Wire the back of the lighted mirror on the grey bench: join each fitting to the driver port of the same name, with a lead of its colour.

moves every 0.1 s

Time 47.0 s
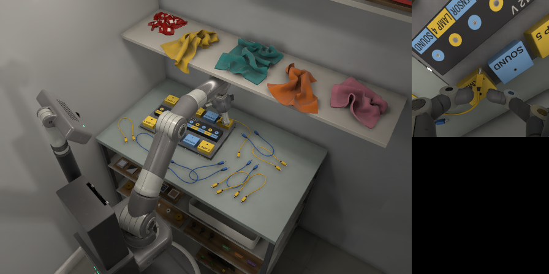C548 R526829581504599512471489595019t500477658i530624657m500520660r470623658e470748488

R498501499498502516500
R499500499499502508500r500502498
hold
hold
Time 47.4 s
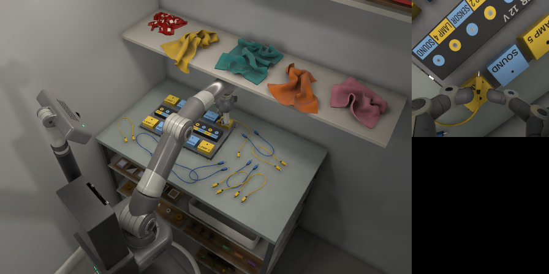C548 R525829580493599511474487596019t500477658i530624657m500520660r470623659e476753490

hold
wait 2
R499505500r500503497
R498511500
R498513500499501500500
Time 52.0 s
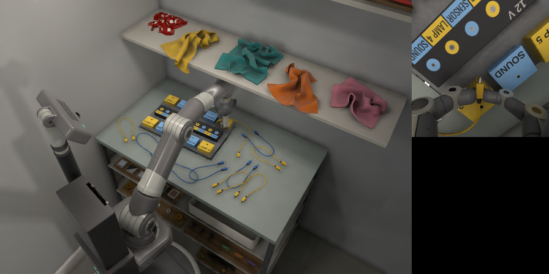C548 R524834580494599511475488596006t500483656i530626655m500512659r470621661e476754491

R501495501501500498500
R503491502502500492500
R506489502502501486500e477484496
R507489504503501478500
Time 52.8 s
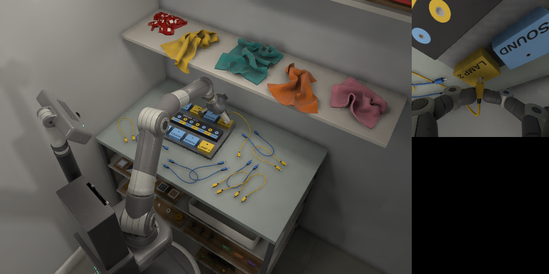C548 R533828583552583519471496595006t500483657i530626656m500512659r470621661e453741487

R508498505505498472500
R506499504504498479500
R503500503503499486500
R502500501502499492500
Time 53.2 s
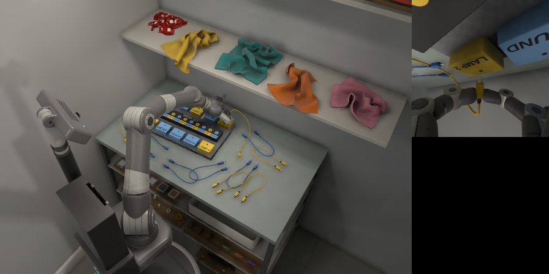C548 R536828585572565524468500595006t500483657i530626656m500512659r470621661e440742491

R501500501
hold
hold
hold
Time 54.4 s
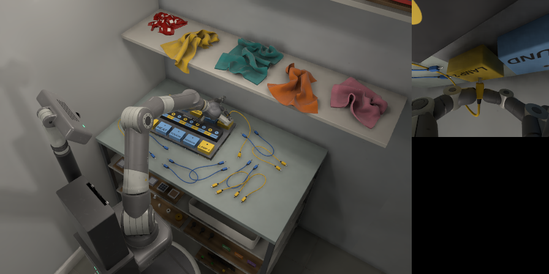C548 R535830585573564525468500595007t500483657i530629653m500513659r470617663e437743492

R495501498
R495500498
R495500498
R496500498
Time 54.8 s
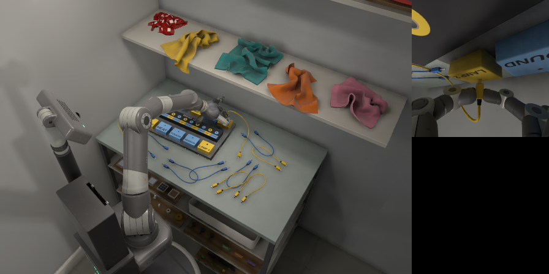C548 R533830584572564525468500595007t500483657i530629653m500513659r470617663e436743492

R497502499
R499504499
R499505499
R500506500
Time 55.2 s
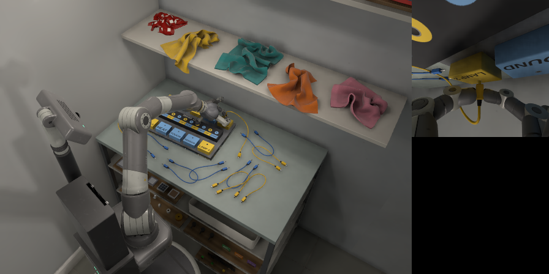C548 R532831584573564525468500595007t500483656i530629653m500513659r470617663e435743492

hold
hold
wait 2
R500502500t500503499m500495498r500501499
R500501500t500500501m500499500r500501500
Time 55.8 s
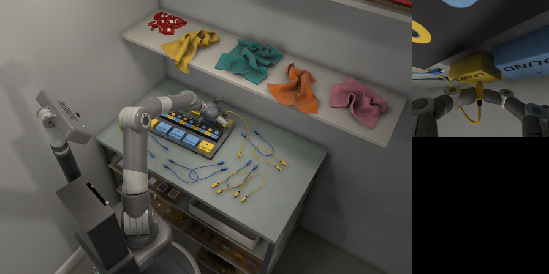C548 R532831584572564525468500595007t500483656i530629653m500513659r470616664e435743492

Rt500498500m500501500
R501500500499501501500t500498500m500502500r500501499
R502499500497501509500r500499501
R502496500496500517500r500497502
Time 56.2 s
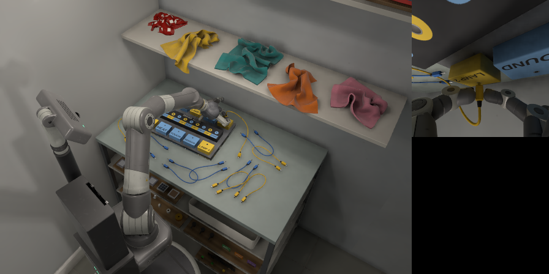C548 R532831584567571522469500595012t500480657i530629653m500515660r470617664e439742491

R503493499495499522500r500499501
R501493500494499524500r500501499
R501493501494499526500r500501500
R502494501494499527500r500501499
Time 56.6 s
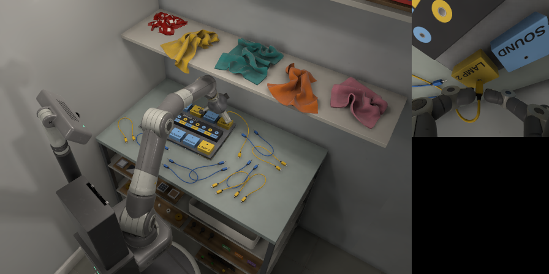C548 R532829584537592516468496595012t500480657i530629653m500515660r470615665e457743488

R502494501494499525500
R501496500496499517500t500501500i500499501m500501500r500505496
Rt500500501i500497503m500502500r500505495
Ri500497503r500505495
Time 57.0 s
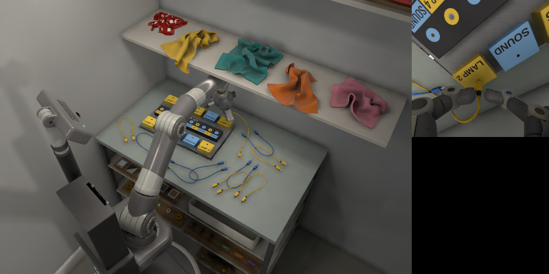C548 R532828584518598512468494595012t500481657i530628654m500516660r470620661e469751491

Ri500497503r500504496
Rr500504497
hold
Rt500505500m500495500
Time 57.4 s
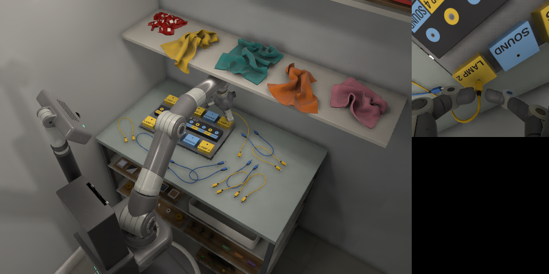C548 R532828584518598512468494595014t500480657i530625657m500517660r470625657e469751491

R501499500
hold
R501500500t500499500m500495500
Rt500501499m500497498
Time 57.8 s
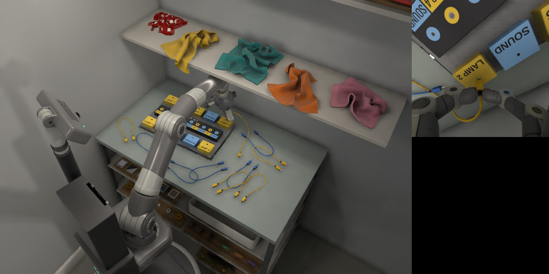C548 R532827584518598512468494595006t500484658i530625657m500513660r470625657e469751492

Rt500508495i500497503m500486491r500497503
Rt500516490i500493506m500477483r500493506
Rt500519488i500491508m500473480r500491508
Rt500520487i500492506m500471479r500492506
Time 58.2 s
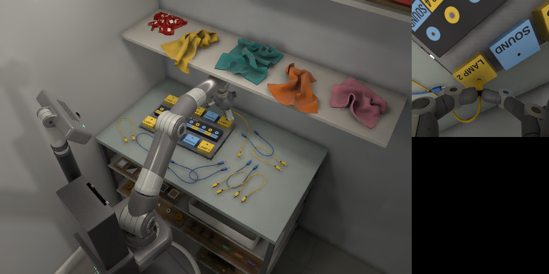C548 R532828584518598512468494595005t500484658i530618663m500512660r470618663e469751492

R499500500i500492506r500492506
R499501501i500492506r500493505
R499504501i500492505
R499507501i500493505
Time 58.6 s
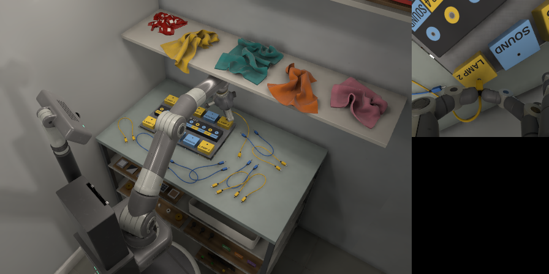C548 R532827584518598512468494595005t500484658i530610669m500512660r470607671e469751492

R500510501
R500512501i500496502r500502499
R500514500i500501499
R500517500
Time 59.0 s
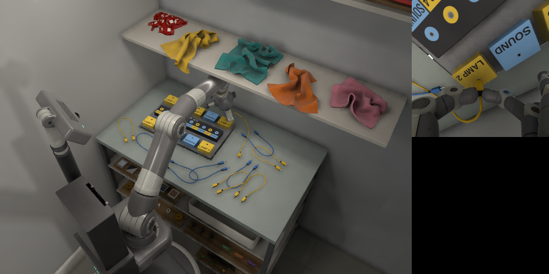C548 R532828584518597513468494595005t500484657i530604672m500513660r470607671e469751492

R501519500t500519488i500498501
R501515501
R501516501
Ri500497502
hold
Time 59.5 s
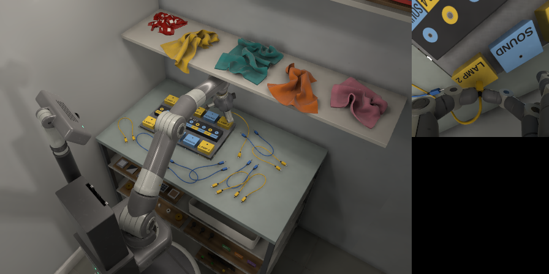C548 R532829584518597513468494595005t500484657i530602674m500513659r470608670e469751492

hold
R501507501t500511494m500482490
R500500500t500501500i500501499m500497500
R496498498501500498500t500499500m500501500
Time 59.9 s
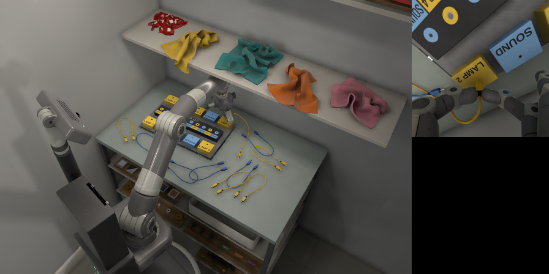C548 R532829584518598512468494595005t500483658i530601674m500512660r470608670e469751491

R492496496502500495500t500497500m500503500
R486492491503501493500t500496500m500504500
R482491484503502491500t500495500i500507496m500507500r500505497e469471480
R480493470502504492500i500514491r500509494
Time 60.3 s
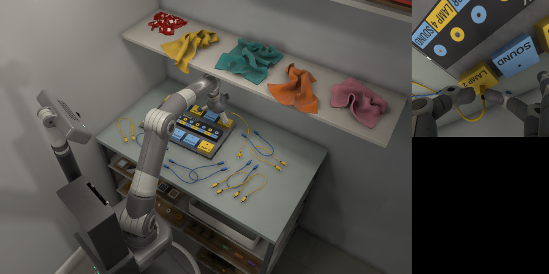C548 R525826578529594516470494595014t500480658i530606671m500517660r470610669e459741485

R479496458501507495500i500515490r500507495
R482495448501510498500i500512491r500506495
R482492444500514500500i500509492r500508493
R480485445499518501500r500505496
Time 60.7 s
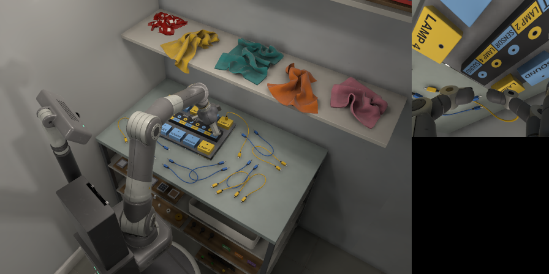C548 R517823555535593512487492599018t500478657i530618663m500520660r470616664e448728468

R479479447498522502500r500506495
R479473448499526503500i500503497
R479471451499528503500i500503497r500505496
R482475455499529504500
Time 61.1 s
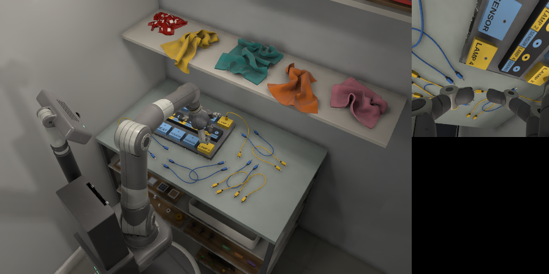C548 R507812533534594499526492596019t500478658i530616664m500520660r470621660e442721450

R485482459499531504500i500505496r500504496
R490490465499533504500
R494496471500535504500
R497500475501536503500i500505496r500501499
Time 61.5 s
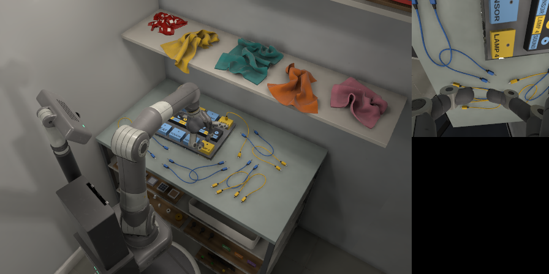C548 R502808518524596486570493571019t500478658i530620661m500520660r470624657e441720442

R498501475501536503500i500505496
R500501478502536503500
R503502484503536503500
R506503489503536502500i500502498
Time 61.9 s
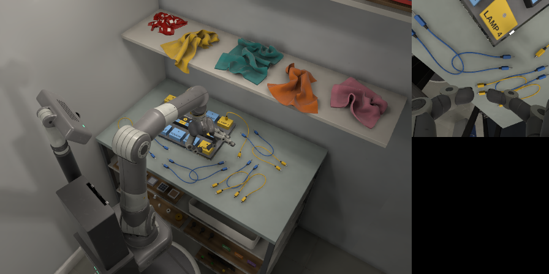C548 R502809510512597481595494530019t500478658i530623659m500520660r470624657e442720442

R509504492503535501500
R510505495504535501500
R510506497504535500500i500503497
R510509500504535499500
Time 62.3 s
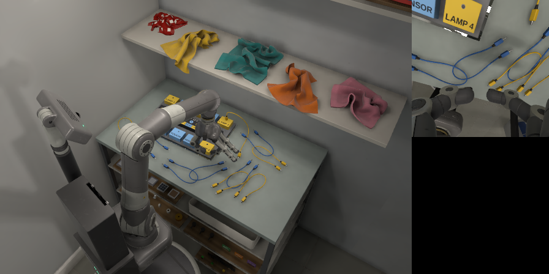C548 R506812507500599483595494468019t500478658i530623659m500520660r470624657e444720445

R510513503504535498500
R511516505504535498500
R511517507505535497500
R511518509504535496500
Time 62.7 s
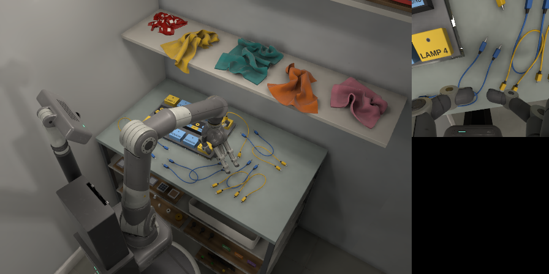C548 R511818509496599489569495428019t500478658i530623659m500520660r470624657e446721449

R512518510503535495500e501504514
R514519511503535495500e500505517
R515519511502534495500
R515520510501532495500
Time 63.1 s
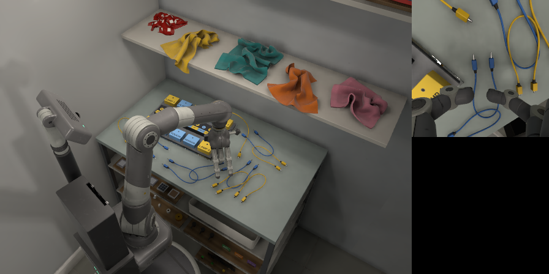C548 R518827514499600494516494401019t500478658i530622659m500520660r470624657e447724457

R513520510501528495500
R509517507501520496500
R506512503501511497500
R502506501
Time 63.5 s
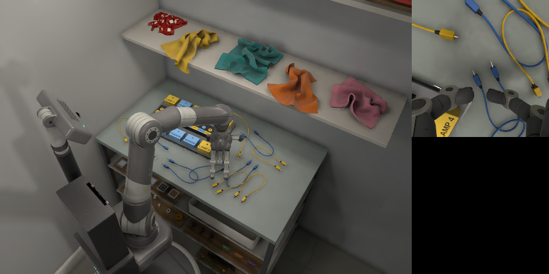C548 R521834517503600495489495401019t500478658i530622659m500520660r470624657e448727464

R500502500500501499500
hold
hold
R500505500
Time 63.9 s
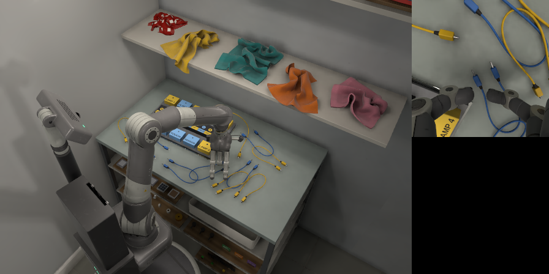C548 R521835517503600494488495401019t500478658i530622659m500520660r470624657e448727464

R500511500
R500516500
R500518500
R501517499
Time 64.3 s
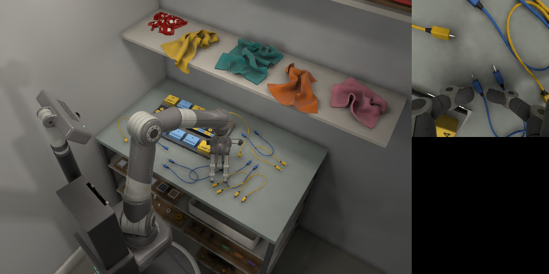C548 R521842517503600494489495401019t500478658i530622659m500520660r470624657e449728467

R500513499
R500507499
R500502500
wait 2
Rt500504501i500502498m500495500
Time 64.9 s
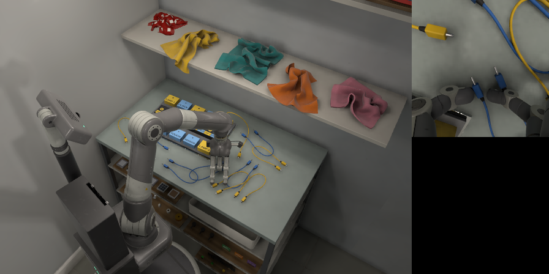C548 R522844517503600494489495401018t500478657i530622659m500520660r470625657e450729469

hold
hold
Rt500503500m500495500
Rt500500499m500497499
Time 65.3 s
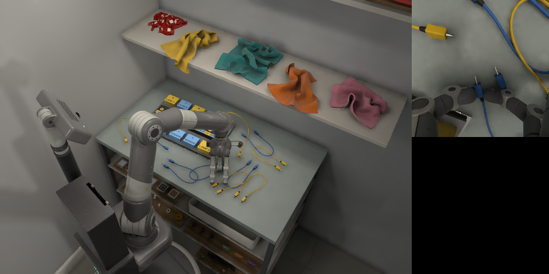C548 R522844517503600494489495401010t500482658i530621660m500515660r470625657e450729468

Rt500504497i500500499m500491495r500495505
Rt500508495i500496503m500485490r500493506
Rt500510495i500493505m500484490
Rt500511495i500494505m500484491r500492506
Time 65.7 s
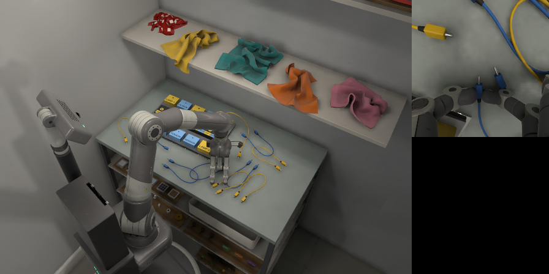C548 R521844517503600494489494401005t500483656i530612667m500512658r470620661e450729469

Ri500496503r500492506
Rr500492506
Ri500497502m500483491
R500501501501500500500t500511495r500492506
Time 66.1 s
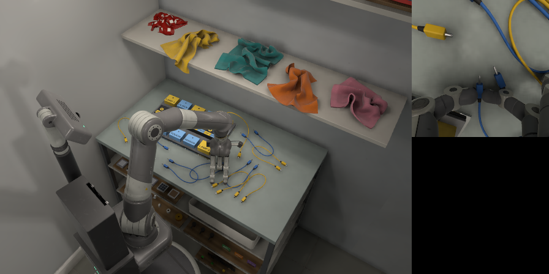C548 R521844517503600493488494401005t500484657i530610669m500512659r470618662e450729469

hold
hold
hold
R501501500t500511494i500498501m500482490r500492506
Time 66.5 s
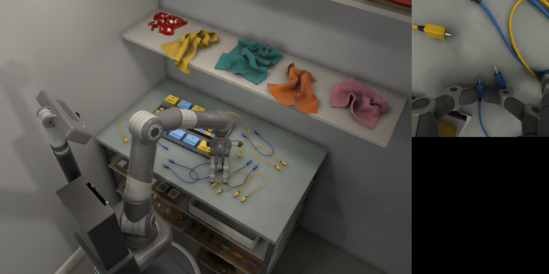C548 R521844517502600493488493401005t500484657i530609670m500512659r470617663e450729469

hold
Ri500497502
Ri500505496r500508493
Ri500509494r500510491
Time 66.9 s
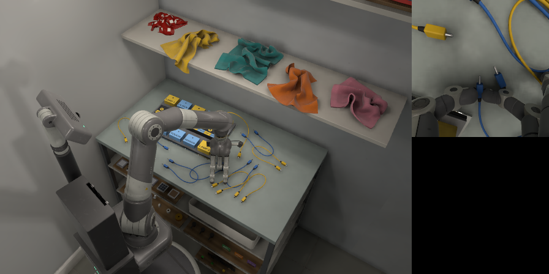C548 R521844517502600493488493401005t500484657i530608670m500512659r470617664e450729469

hold
Ri500509493r500506495
Ri500506495r500501500
Ri500506495
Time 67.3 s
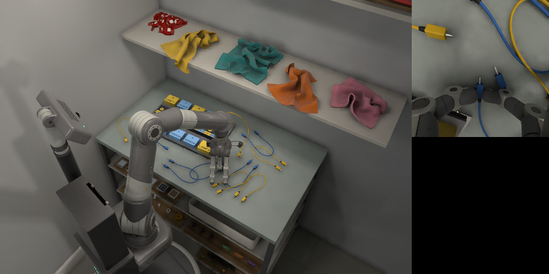C548 R522844517503600494488495401005t500484657i530620661m500512659r470627655e450729469

Ri500507494
hold
hold
hold
R500498500
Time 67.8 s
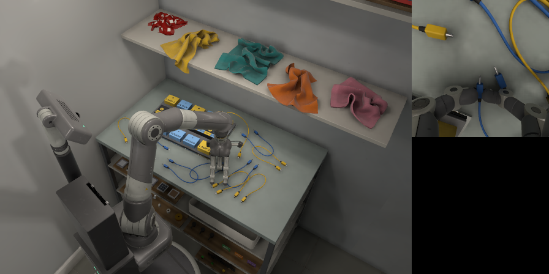C548 R522844517503600494488495401005t500484657i530626656m500512659r470624658e450729469

R500494500
R499485499
R498476497500499501500
R494465492500497503500
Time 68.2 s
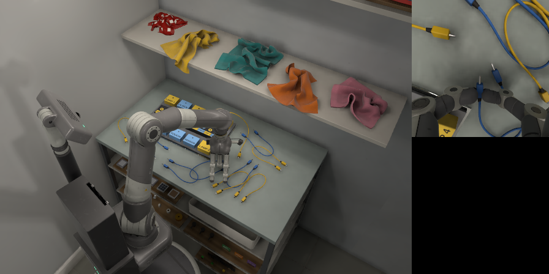C548 R521838516502600495489495401005t500484657i530626656m500512659r470624658e449727465

R491457488500496504500
R486451482499495506500
R483448478499493507500
R482446476499492508500
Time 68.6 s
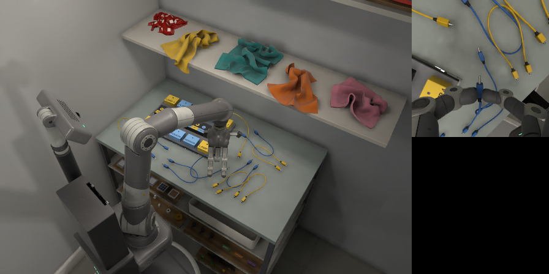C548 R515817509496600495498495400005t500484657i530626656m500512659r470624658e446722451

R481446475498491508500
R483445476498489506500
R485444477498488503500
R488443479499486501500
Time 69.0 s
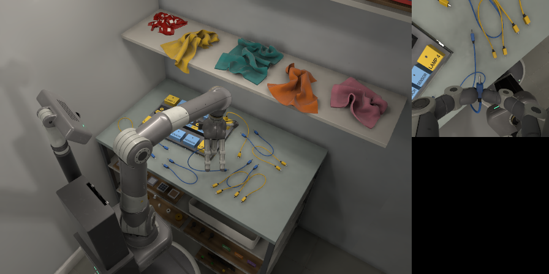C548 R507792499490599492514494401005t500484657i530626656m500512659r470624658e443719436

R490442481499485499500
R491441482499484498500
R491442482500483497500
R492446485501481497500
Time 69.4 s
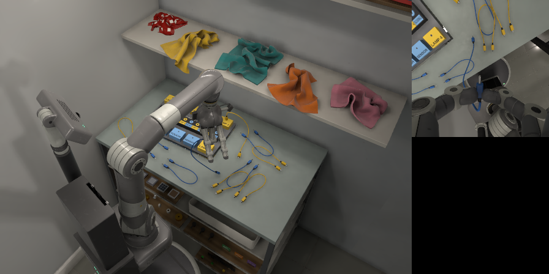C548 R503767490496600491537493407005t500484657i530626656m500512659r470624658e440719425

R494452488500479498500
R496464493499476499500
R498474497499472500500
R500484501499468501500
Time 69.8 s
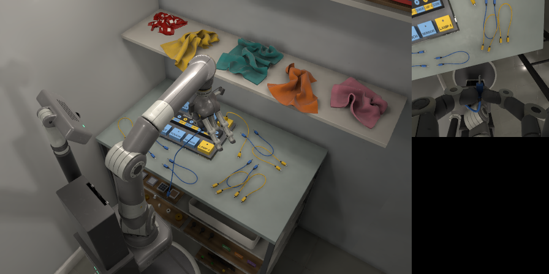C548 R501750487502600492568492427005t500484657i530626656m500512659r470624658e440719424

R501492504498466501500
R502496506497465501500
R502496507498465501500
R502496507498465500500
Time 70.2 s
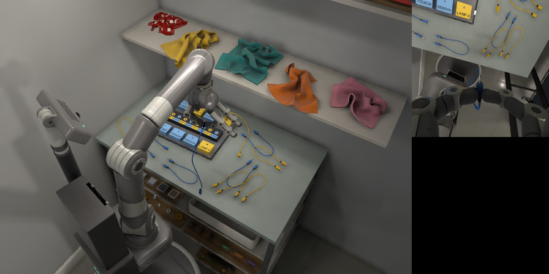C548 R502747489505599491596492472005t500484657i530626656m500512659r470624658e440719426

R501498506498465500500
R501503508496465499500
R502511510494466499500
R502521513492467497500
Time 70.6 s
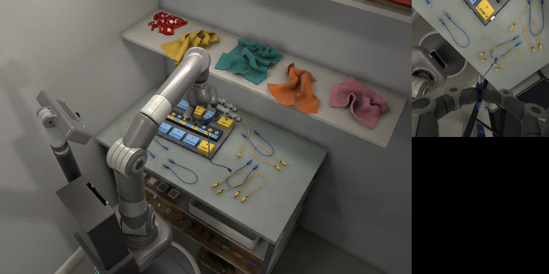C548 R503749493511599489596492526005t500484657i530626656m500512659r470624658e440718427

R502529515490468495500
R502536516489469493500e502500494
R502541518489469491500
R503544522490468488500
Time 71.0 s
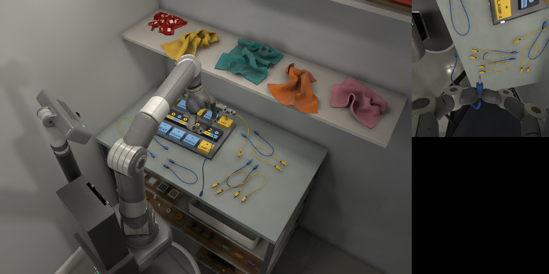C548 R504761498525595483576492564005t500484657i530626656m500512659r470624658e441718426

R504542526492470488500
R507537532494471488500
R511535539495472487500
R512533546497472487500
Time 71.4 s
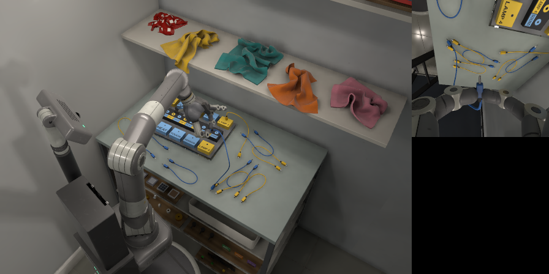C548 R509781514551585489532493594005t500484657i530626656m500512659r470624658e440718429

R513531550498473487500
R514530550500474487500
R514532551501474488500
R513536548502476490500
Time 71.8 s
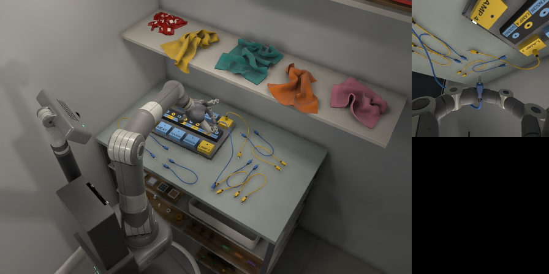C548 R516795536567574510492495600005t500484657i530626656m500512659r470624658e438719439

R512539544503478492500
R510543540503481494500
R509545536503484495500
R507543531502486497500
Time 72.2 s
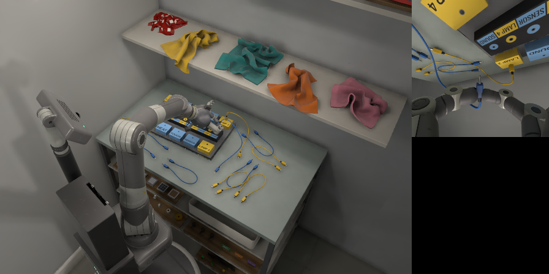C548 R520813555568566530463495593005t500484657i530626656m500512659r470624658e437722454

R506537523502489498500e496511531
R504527514502493499500
R502518509502496499500
R502508503
